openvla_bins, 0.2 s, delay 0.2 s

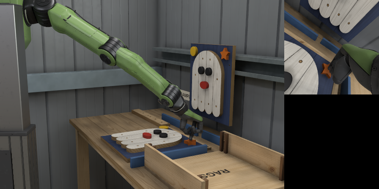R 205 180 1411, 4 98 19, 90 -12 43, 0, tips 21 44 80, 18 44 123, 6 44 75, -10 40 66. Base. Camera 486, 0 -98 -19

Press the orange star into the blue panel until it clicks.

130 122 126 127 124 133 0 128 128 128 128 129 128 128 128 128 128 128 128 128 128 128
